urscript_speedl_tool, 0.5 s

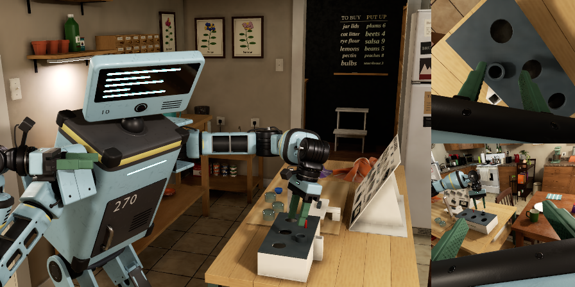R -290 287 1001, 99 7 15, 16 -15 -98, 110. L 228 552 1264, -23 97 -8, -30 0 95, 48. Base. Camera 703, -1 24 97, 100 2 0

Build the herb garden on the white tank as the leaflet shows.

speedl(in_tool([0.000, 0.000, 0.000, 0.00, 0.00, 0.00]), a=5) # right
rq_move(0) # right
speedl(in_tool([0.095, 0.092, -0.087, 0.00, 0.00, 0.00]), a=5) # left
rq_move(143) # left
set_base([0.000, 0.000, 0.000])
